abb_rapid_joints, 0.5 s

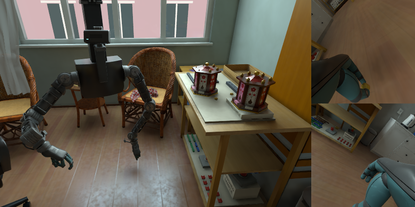R joints 35 49 -22 87 82 -80 -46, 571 -339 605, 0 0 -100, 50 87 0, 63, tips 15 8 124, 23 86 125, 6 86 126, -10 40 66. L joints 15 26 -116 63 -33 -54 129, 148 203 76, -6 12 -99, -99 10 7, 4, tips 15 -34 124, 15 -61 125, 6 -44 63, -10 -42 56. Torso joints 13. Base. Camera 1456 -206 1375, -80 37 -47, 42 91 0
T_ROB_R: MoveAbsJ [35.3,48.9,-22.2,86.7,82.0,-80.1,-46.4], vmax, fine, tool0;
T_ROB_R: g_MoveTo 62.9;
T_ROB_R: Set_thumb [15.2,8.0,124.1];
T_ROB_R: Set_index [23.4,85.6,125.5];
T_ROB_R: Set_middle [6.0,86.2,125.5];
T_ROB_R: Set_ring [-9.9,39.9,65.9];
T_ROB_L: MoveAbsJ [15.2,25.7,-115.5,62.7,-32.9,-54.3,129.0], vmax, fine, tool0;
T_ROB_L: g_MoveTo 4.0;
T_ROB_L: Set_thumb [15.0,-33.6,124.0];
T_ROB_L: Set_index [15.4,-60.9,125.3];
T_ROB_L: Set_middle [6.5,-44.4,62.7];
T_ROB_L: Set_ring [-10.0,-42.2,56.3];
Set_torso [12.8];
Set_base [0.0,0.0,0.0];

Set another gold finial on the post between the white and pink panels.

T_ROB_L: MoveAbsJ [15.3,26.3,-115.4,63.8,-33.0,-54.6,128.6], vmax, fine, tool0;
T_ROB_L: g_MoveTo 0.0;
T_ROB_L: Set_thumb [16.9,-48.2,119.2];
T_ROB_L: Set_index [17.2,-47.7,120.9];
T_ROB_L: Set_middle [6.5,-45.2,63.1];
T_ROB_L: Set_ring [-10.0,-42.0,56.5];
